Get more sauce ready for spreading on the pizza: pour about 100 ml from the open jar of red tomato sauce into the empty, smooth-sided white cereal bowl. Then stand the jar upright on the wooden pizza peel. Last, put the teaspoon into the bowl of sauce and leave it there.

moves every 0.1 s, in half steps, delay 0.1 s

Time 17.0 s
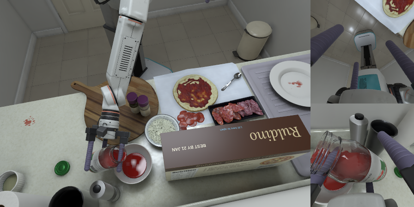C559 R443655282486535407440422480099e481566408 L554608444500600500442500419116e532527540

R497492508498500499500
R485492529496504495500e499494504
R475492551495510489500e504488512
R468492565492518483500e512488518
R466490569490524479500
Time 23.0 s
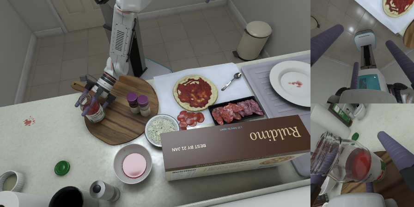C559 R410670344441534427421493561099e477556412 L554608444500600500442500419116e532527539

hold
hold
R501498503500500500517
hold
hold
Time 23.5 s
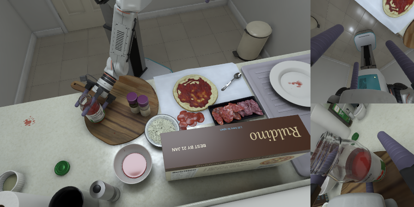C559 R411670344441534427421493561113e477556412 L554608444500600500442500419116e532527539

hold
R499496504
R507484514
R519468529
R534452547
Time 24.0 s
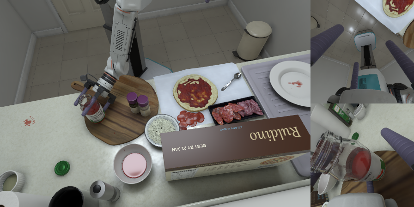C559 R412668345441534427421493561116e477553416 L554608444500600500442500419116e532527539

R542438555
R552424545498500499500
R560418529498504496500e488430593
R566428516495514487500e474436579
R570442506491524477500e464450558
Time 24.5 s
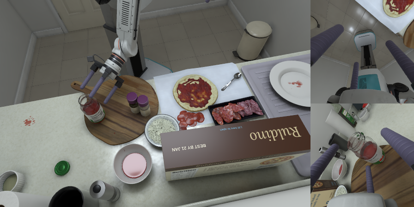C559 R428648356440535428423498564116e476535439 L554608445500600500442500419116e532527539

R578454506490530469500
R587464518487536462500
R596474529485540458500
R607484534485540458500
R616490535486538459500 L499498504
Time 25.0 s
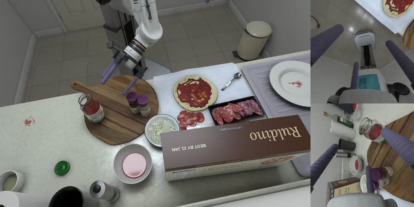C559 R450640360434548443449527582116e466527446 L554608444500600500442500419116e532527539

R620496533487536462500
R622502529487534465500e524516485
R622506529489532466500e534522485
R621512531489530466489e537526484
R618518536488530468500e539530485
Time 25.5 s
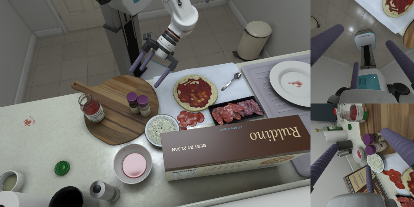C559 R483640368437564457489548587116e472531444 L554608444500600500442500419116e532527539

R616526542490530469476e543532486
R615532544490530469500e545534487
R615536541488530468487e545538487
R615538537490528469500e547542488
R617536530491526470487e551546489
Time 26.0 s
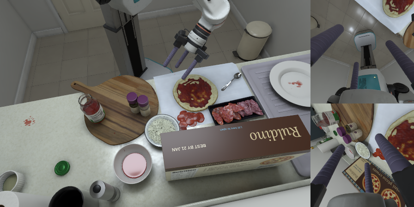C559 R515648379447577466528554579079e483539442 L554608444500600500442500419116e531527539

R619536524490526472500
R621536521489524473487
R619538517491522474500
R596534514493518478500
R546518507e518536483
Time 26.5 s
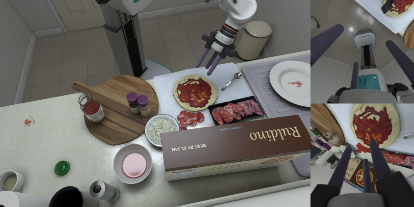C559 R549659385460586470558550564052e497554440 L554608444500600500442500419116e531527539

Re500516476
Re491510470
R522510503499504494486e507530468
R573530510497508491500e538568482
R580534513497508491500e544574491
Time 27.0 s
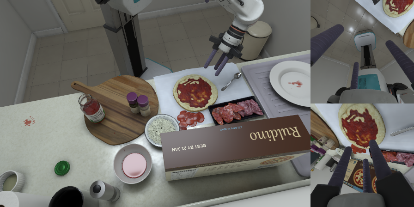C559 R555661386462588470562548562052e499560434 L553608444500600500442500419116e531527539

R542520509e518546483
R508502503498502496500e496520471
Re490516464
Re492518468
R497498501e494522469
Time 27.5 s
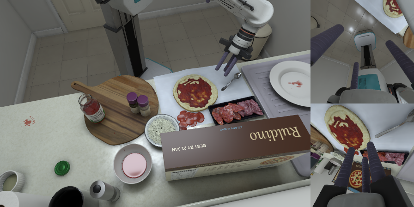C559 R563665388464588470566547559038e499566428 L554608444500600500442500419116e531527539

Re496526471
R503502502500500500487e496528473
R525512505e519544493
R553526511499502497500
R568536514
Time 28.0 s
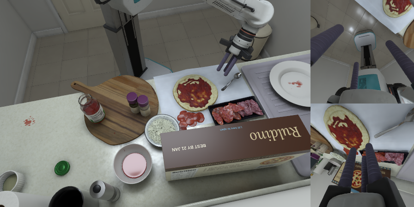C559 R569668388465589471567546559025e501575425 L553608444500600500442500418116e531526539

R562536512498502499500
R545530511
R520516506
R503502502
hold
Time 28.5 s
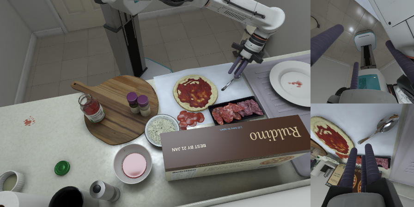C559 R580675390465589470567546558025e510589431 L554608444500600500442500419116e531526539

hold
hold
hold
R496498502
R493498503
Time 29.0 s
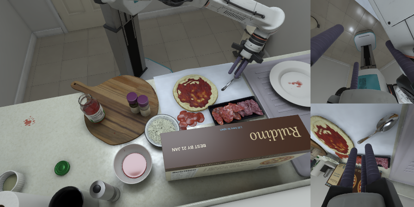C559 R580675390465589470567546558025e510589431 L554608444500600500442500419116e531526539

hold
hold
hold
R496502499
R487520494
